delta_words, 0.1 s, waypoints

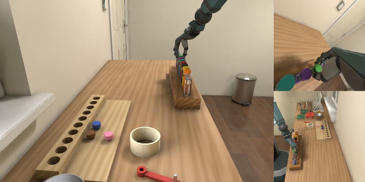R 231 254 1077, 0 100 1, -49 -1 87, 24, tips 13 27 124, 26 64 125, 6 66 124. Base. Camera 394, -1 39 92, 100 1 0

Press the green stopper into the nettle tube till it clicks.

R up 10 tipaway 0 open 1t500499500i500502500m500502500 B500500500
